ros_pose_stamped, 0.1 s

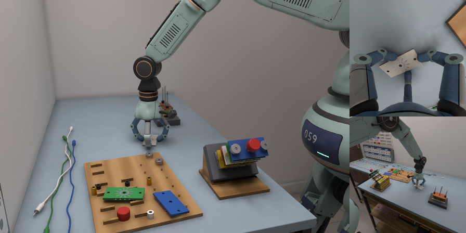R 528 -268 2, 0 1 -100, 98 21 0, 47, tips 0 -33 134, 26 15 132, -27 16 133. Base. Camera 708 654 405, -26 -91 -32, -96 28 0
pose: {position: {x: 0.5282, y: -0.2677, z: 0.0016}, orientation: {x: -0.627, y: -0.779, z: -0.002, w: 0.002}}
gripper: {position: 0.0467}
thumb: {thumb_x: 0.0000, thumb_y: -0.0328, thumb_z: 0.1344}
index: {index_x: 0.0260, index_y: 0.0146, index_z: 0.1320}
middle: {middle_x: -0.0268, middle_y: 0.0163, middle_z: 0.1327}
base: {forward: 0.0000, left: 0.0000, turn_left: 0.000}

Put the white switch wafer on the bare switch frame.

pose: {position: {x: 0.5283, y: -0.2677, z: 0.0046}, orientation: {x: -0.627, y: -0.779, z: -0.003, w: 0.002}}
gripper: {position: 0.0304}
thumb: {thumb_x: 0.0000, thumb_y: -0.0248, thumb_z: 0.1314}
index: {index_x: 0.0180, index_y: 0.0096, index_z: 0.1290}
middle: {middle_x: -0.0168, middle_y: 0.0083, middle_z: 0.1277}
base: {forward: 0.0001, left: 0.0000, turn_left: 0.000}
